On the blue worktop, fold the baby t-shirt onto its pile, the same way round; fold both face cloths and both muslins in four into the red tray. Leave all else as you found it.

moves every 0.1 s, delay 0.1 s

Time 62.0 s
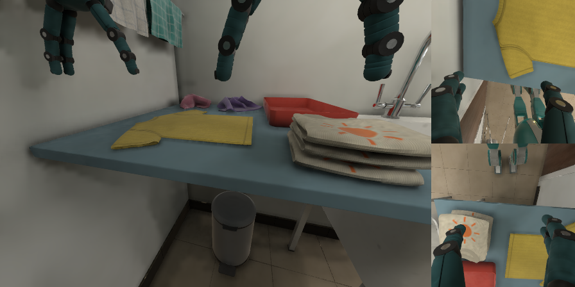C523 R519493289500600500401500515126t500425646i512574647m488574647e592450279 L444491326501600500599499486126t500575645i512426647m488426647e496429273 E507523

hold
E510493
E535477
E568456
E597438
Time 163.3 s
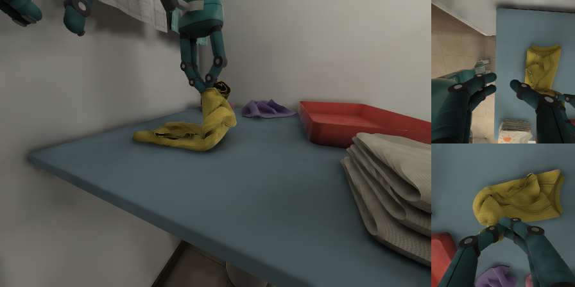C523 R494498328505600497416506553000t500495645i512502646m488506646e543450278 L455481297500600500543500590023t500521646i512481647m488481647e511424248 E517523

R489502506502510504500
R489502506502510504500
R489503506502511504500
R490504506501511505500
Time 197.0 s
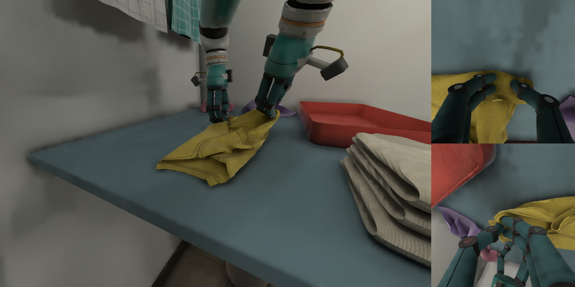C523 R532511332505584554430542442000t500494646i512506647m488505648e595455266 L506524357511599495542500591022t500520646i512481647m488481647e502455286 E517523

R503509496504492493500
R502508497503494495500
R501506499501495496500 Lt500501500
R500503499
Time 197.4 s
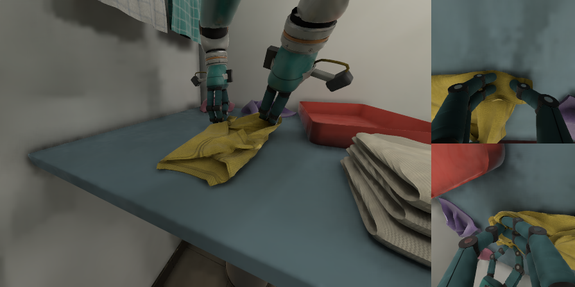C523 R533514331507581558439549438000t500494646i512506647m488505648e596456265 L506524357511599495542500591022t500520646i512481647m488481647e502455286 E517523

R500501500500499499500e499496500
hold
hold
hold
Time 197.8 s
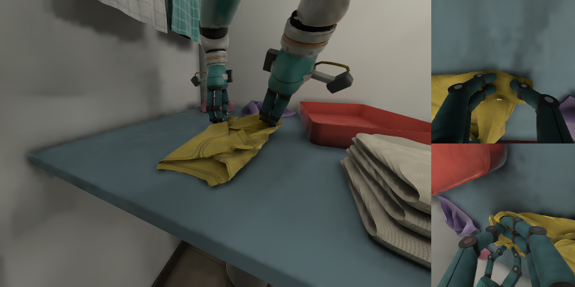C523 R533515331507581558441550437000t500494646i512506647m488505648e596455265 L506524356511599495542500591022t500520645i512481647m488481647e502455286 E517523

R500502499500501500500
R501503498499503501500
R501506497497504502500
R501507496496505502500
R501508494496506502500
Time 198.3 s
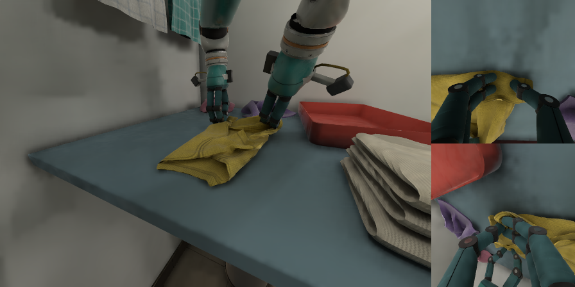C523 R533516330508582557438548438000t500494646i512506647m488505648e596456265 L506524356511599495542500591022t500520645i512481647m488481647e502455286 E517523

R500507494495507502500
R500507494494506502500
R500507494493506503500
R500505495494505503500
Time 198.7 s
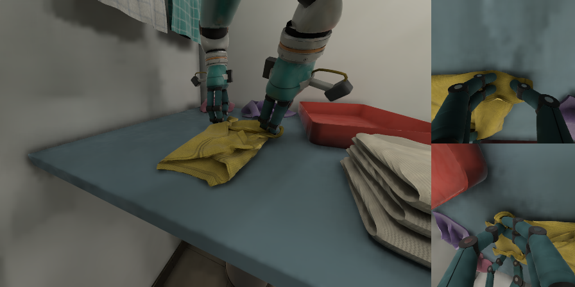C523 R533520327510587548430541441000t500494646i512506647m488505648e594458266 L506524356511599495542500591022t500520645i512481647m488481647e502455286 E517523

R500503497496504502500
R500502499
R500501499499501500500
hold
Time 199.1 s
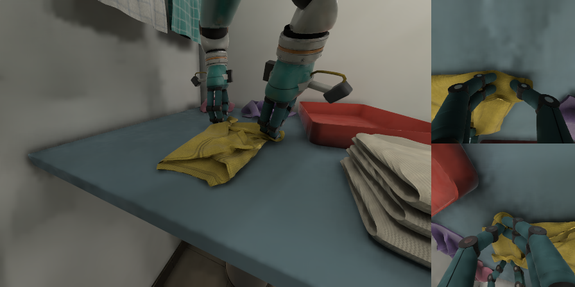C523 R533521326509589544426536443000t500494646i512506647m488505648e594459267 L506524356511599495542500591022t500520645i512481647m488481647e502455286 E517523

hold
Li500499501
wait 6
R500499500t500530480
R500498500499500500500t500523485i500482490m500480489
R500498499498500501500t500505494i500497496m500497495
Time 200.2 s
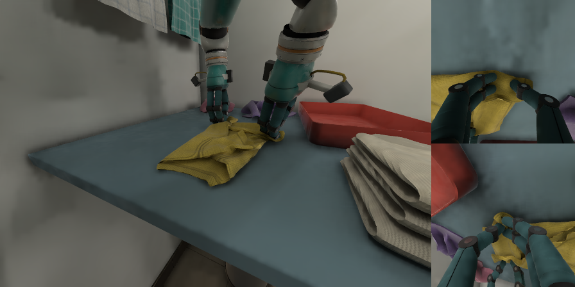C523 R533520325510590543426535442000t500494646i512506647m488505648e594458267 L506524356511599495542500591022t500520645i512481647m488481647e502455286 E517523

R500498499t500489499i500510499m500511498
R500498499498500501500t500486500i500514500m500514499
R500498499t500484502i500515502m500516501 Lt500500501
R499498499499500500500t500491501i500508501m500509501
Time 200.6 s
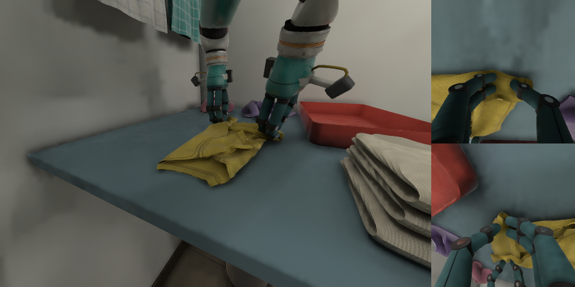C523 R533520325508591540426533442018t500482645i512517646m488517646e594458267 L506524356511599495542500591022t500520646i512481647m488481647e502455286 E517523

R499498499499500500500t500497500m500503500
Rt500501500i500499500m500499500
Ri500499500 Li500498500
Lt500500499
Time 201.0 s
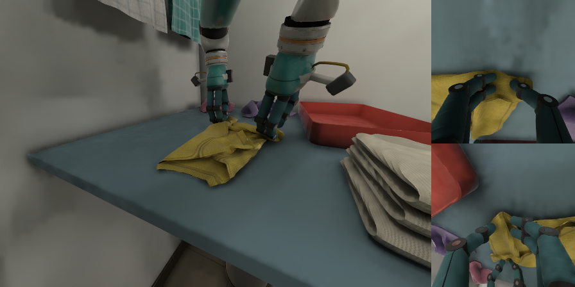C523 R532519324508591540426532441023t500479645i512519647m488519646e594457267 L506524356511599495542500591022t500520646i512481647m488481647e502455286 E517523

hold
R500499500499500501500
R501494501496500502500
R501489502493500503500 Li500499501
R501485504490501504500
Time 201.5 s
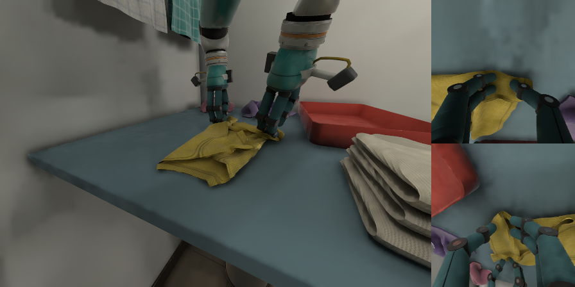C523 R533517325506593536425528440022t500480645i512519647m488519646e594457266 L506524357511599495542500591022t500520645i512481646m488481647e502455286 E517523

R502483506488503506500
R502484509488506507500 Lt500501500
R503486512488509506500
R504489516489511506500
